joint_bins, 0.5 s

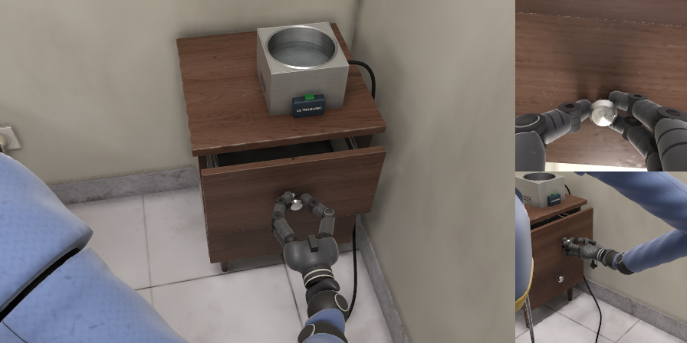R joints -2 62 -47 100 20 30 -43, 642 -323 468, 71 70 0, -70 71 -1, 18, tips 0 -23 175, 15 19 177, -15 17 177. Torso joints 454. Camera -13 -664 1395, 55 37 -75, 57 -82 1

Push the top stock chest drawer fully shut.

143 115 125 124 116 119 123 6 128 128 128 128 128 128 128 128 128 128
